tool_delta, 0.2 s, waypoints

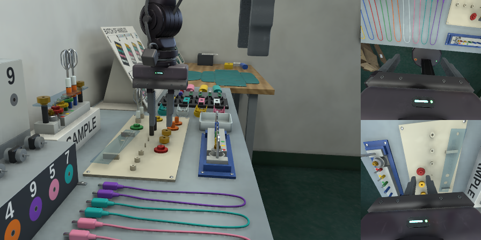R -38 203 665, 0 100 0, -100 0 9, 26. L 85 18 392, 0 100 0, 9 0 100, 110. Base. Camera 1082, 1 29 96, 100 -2 0

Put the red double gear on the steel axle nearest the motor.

R499501525499500500500 L500500500500500500500 B500500500
